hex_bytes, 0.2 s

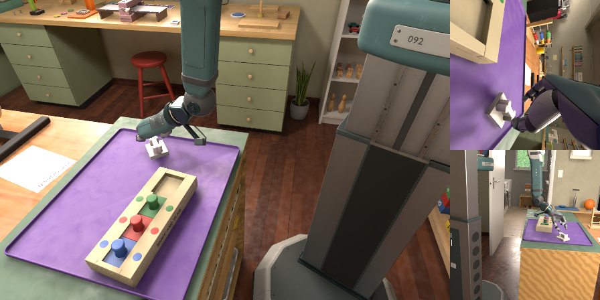R -220 496 653, -24 76 60, -95 -5 -32, 26, tips 15 18 124, 15 76 126, 7 43 74. Base. Camera 568, -2 64 76, 100 2 0

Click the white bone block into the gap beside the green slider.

8067E88A97F571D745B9C800800800800800800800800800800800800
